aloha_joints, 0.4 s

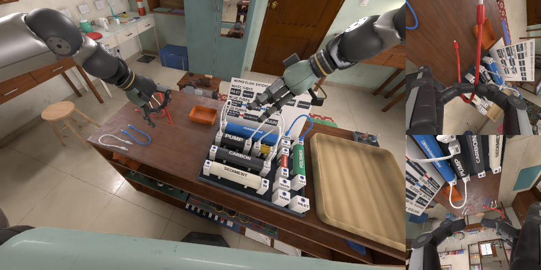R joints 127 57 -110 112 -52 29 7, 542 -143 1181, 20 58 -79, -90 42 7, 25, tips 0 -22 129, 23 101 131, 0 20 130, -23 103 129. L joints 111 62 -94 120 -66 9 -80, 542 189 1119, 35 -40 -85, 49 -69 53, 0, tips 0 11 131, 23 -85 143, 0 -5 131, -23 -78 145. Torso joints 754. Base. Head 6 50. Camera 131 8 1476, 63 6 -77, 10 -100 0
[1.938, 1.083, -1.642, 2.097, -1.144, 0.153, -1.401, 0.00, 0.000, 0.011, 0.131, 0.023, -0.085, 0.143, 0.000, -0.005, 0.131, -0.023, -0.078, 0.145, 2.225, 0.988, -1.923, 1.960, -0.910, 0.511, 0.114, 0.20, 0.000, -0.022, 0.129, 0.023, 0.101, 0.131, 0.000, 0.020, 0.130, -0.023, 0.103, 0.129, 0.754, 0.000, 0.000, 0.000, 0.097, 0.881]

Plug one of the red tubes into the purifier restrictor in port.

[1.934, 1.145, -1.576, 2.136, -1.106, 0.150, -1.110, 0.00, 0.000, 0.002, 0.124, 0.023, -0.090, 0.140, 0.000, 0.008, 0.122, -0.023, -0.078, 0.145, 2.225, 0.988, -1.923, 1.961, -0.910, 0.510, 0.115, 0.19, 0.000, -0.022, 0.129, 0.023, 0.103, 0.128, 0.000, 0.020, 0.130, -0.023, 0.103, 0.129, 0.754, 0.000, 0.000, 0.000, 0.097, 0.881]
